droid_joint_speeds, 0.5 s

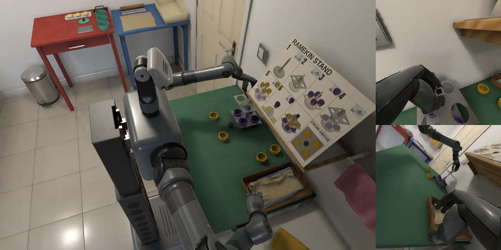R joints -25 107 -28 123 12 24 34, 378 -293 96, 21 18 -96, 39 89 25, 58, tips 17 10 124, 27 84 125, 6 84 124, -16 84 121. L joints 20 49 -12 107 59 -64 38, 625 242 211, 1 -49 -87, -100 0 -1, 16, tips 17 -33 122, 25 -65 124, 6 -66 124, -14 -61 121. Torso joints 720. Base. Camera 5 -607 1148, 18 62 -77, 95 -30 -1

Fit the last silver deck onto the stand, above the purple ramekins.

[0.00, 0.00, 0.00, 0.00, -0.01, 0.00, 0.01, 0.40, 0.000, 0.000, 0.000, 0.000, 0.000, 0.000, 0.000, 0.000, 0.000, 0.000, 0.000, 0.000, -0.02, -0.01, -0.01, -0.01, -0.02, 0.03, -0.01, 0.98, 0.000, 0.000, 0.000, 0.000, 0.000, 0.000, 0.000, 0.000, 0.000, 0.000, 0.000, 0.000, 0.000, 0.000, 0.000, 0.000]
